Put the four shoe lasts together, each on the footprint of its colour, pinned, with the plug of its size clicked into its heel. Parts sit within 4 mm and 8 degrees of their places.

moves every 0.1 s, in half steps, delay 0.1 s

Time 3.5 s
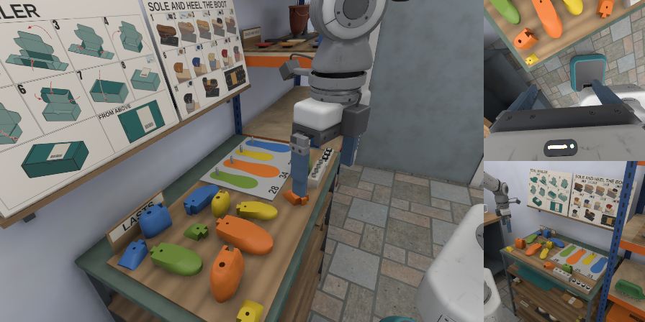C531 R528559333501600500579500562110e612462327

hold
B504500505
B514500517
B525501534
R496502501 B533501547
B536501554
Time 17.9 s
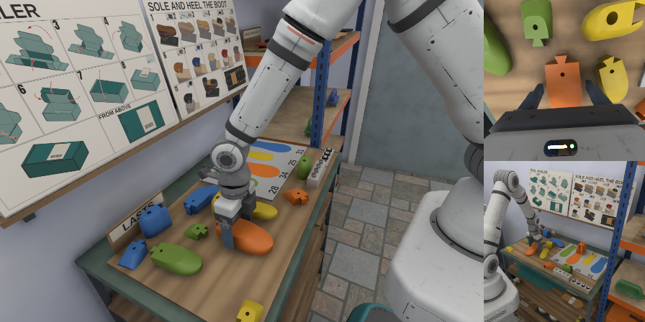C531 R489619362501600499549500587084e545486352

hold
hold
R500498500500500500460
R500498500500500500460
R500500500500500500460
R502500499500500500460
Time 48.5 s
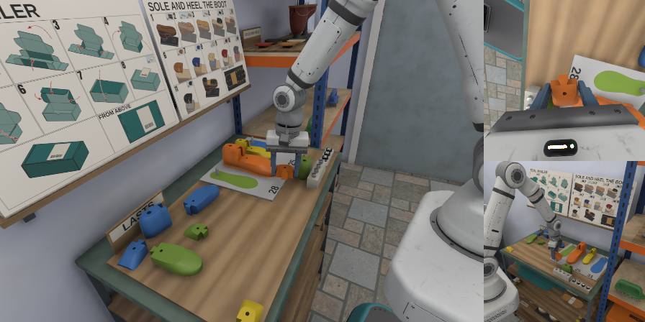C531 R522605408496600500403496525054e571474371

R458486555503580505500
R458486555503580505500
R458486555505580504500
R458488555506580501500
R458486555506582501500
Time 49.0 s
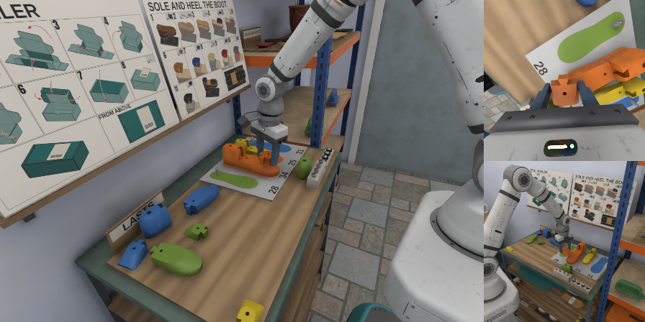C531 R511602423495600507447491584054e566479376

R459488554506582501500
R461490553506580501500
R461492553507578500500
R464494551507574500500
R473502538504558499500
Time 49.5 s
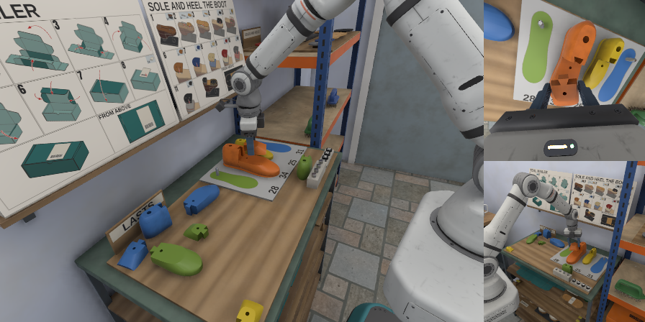C531 R500599438504599514519486597054e557487382

R482508524503538501500
R493506512502518499500
R499500503
hold
hold
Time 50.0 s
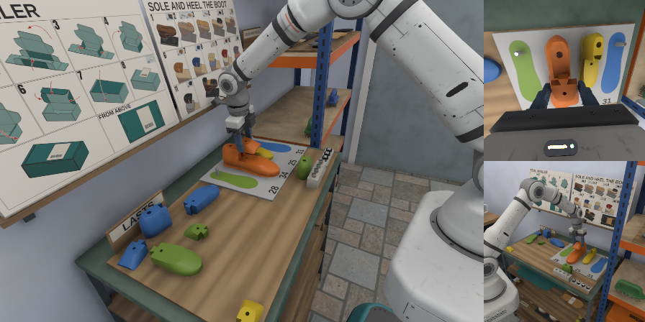C531 R495600444509599514547483586054e552493386

R500502500
R499506498
R499506498
R499504496
R499504496
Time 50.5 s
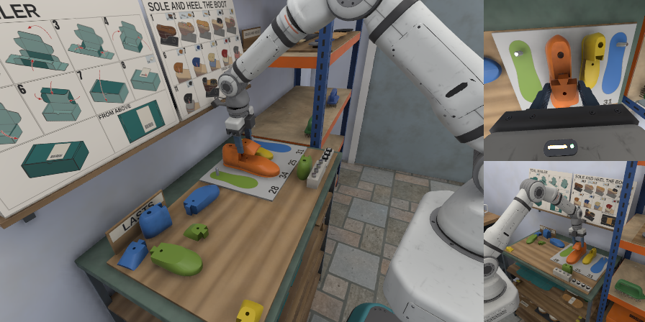C531 R495601443509599514547483587054e552494386

R498504497499500503500
R497504499493500505500
R501506502486500507500
R501508502482500510500
R501508502482500510500
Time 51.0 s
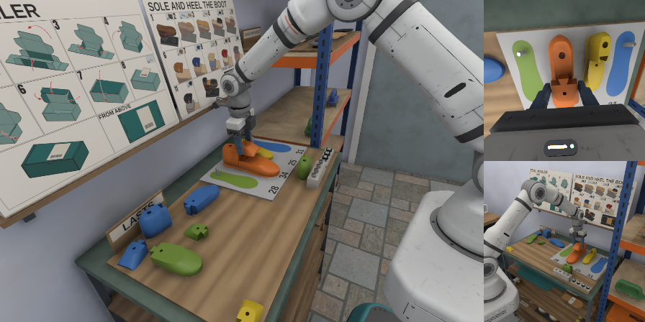C531 R495603443505600507548491587054e552494387

R500506500488500508500
R500508500493500505500
R500522500
R501534502
R500532500
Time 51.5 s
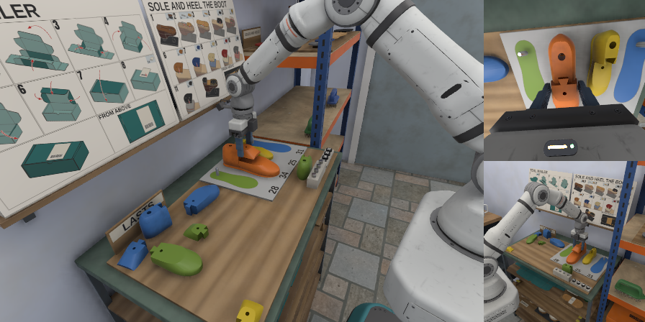C531 R495607443500600499548500588054e553497391

R500518500
R502508499
hold
hold
hold
R500500500498498501510
